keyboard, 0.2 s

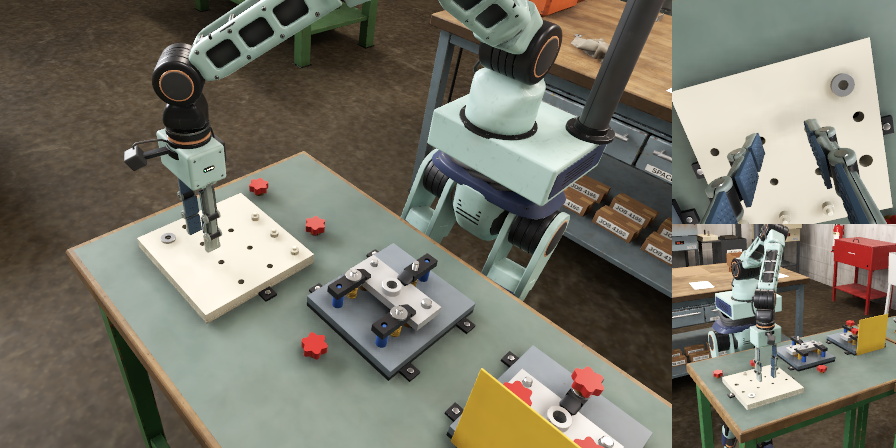R -187 604 679, 1 100 0, -68 0 74, 46. Base. Camera 1543, 4 65 76, 100 -7 0

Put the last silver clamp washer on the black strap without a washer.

> a34 f7 w16
